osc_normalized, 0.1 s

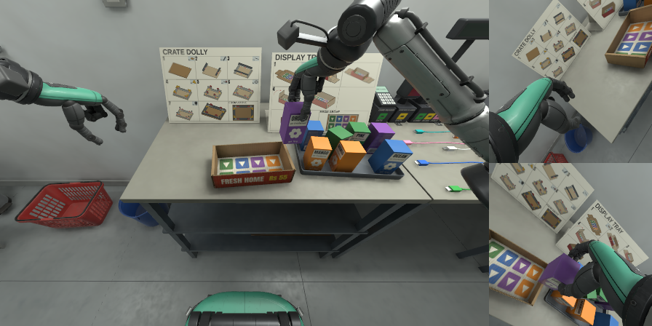R 554 -142 218, -1 0 -100, 100 9 -1, 55, tips 16 10 124, 24 80 125, 7 80 125, -10 43 56, -22 42 51. L 488 341 187, 0 0 -100, -90 44 0, 42, tips 15 -19 124, 24 -75 125, 7 -75 125, -10 -40 66, -21 -39 59. Base. Head 0 38. Camera 157 0 438, 68 0 -74, 0 -100 0

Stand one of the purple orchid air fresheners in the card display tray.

[0.013, 0.138, -0.011, 0.000, 0.000, 0.000, 0.17, 0.000, 0.000, 0.000, 0.000, 0.000, 0.000, 0.000, 0.000, 0.000, 0.000, 0.000, 0.000, 0.000, 0.000, 0.000, 0.000, 0.000, 0.000, 0.000, 0.000, 0.000, 0.13, 0.000, 0.000, 0.000, 0.000, 0.000, 0.000, 0.000, 0.000, 0.000, 0.000, 0.000, 0.000, 0.000, 0.000, 0.000, 0.000, 0.000, 0.000, 0.000, 0.000]
